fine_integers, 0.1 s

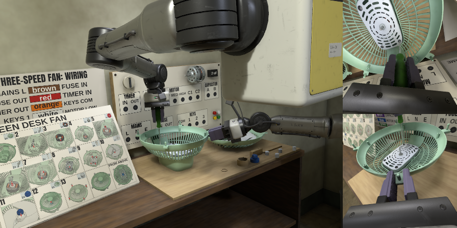R 405 -156 133, 74 62 -26, 64 -76 0, 16. L 577 -35 193, 0 0 -100, 58 82 0, 19. Base. Camera -314 591 431, 77 -60 -20, -62 -78 -6
40518,-15585,13312,-20776,-7586,-15858,1573,57669,-3463,19323,-9494,-29894,-20,1942,0,0,0

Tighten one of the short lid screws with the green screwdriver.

40477,-15582,13315,-20764,-7618,-15847,883,57659,-3463,19623,-5661,-30933,-52,1181,-1,2,0
